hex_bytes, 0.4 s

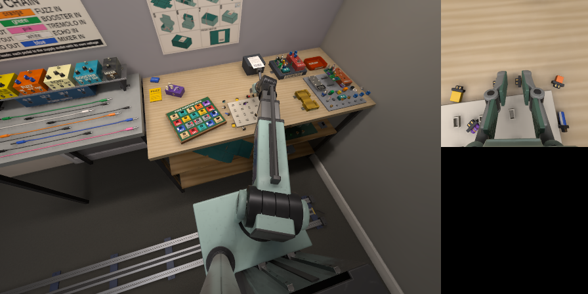R 212 735 824, -10 76 65, 99 -1 17, 22. Base. Camera 790, 0 87 49, 100 0 0

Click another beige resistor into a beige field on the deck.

7F58378387F085A82FC68800800800
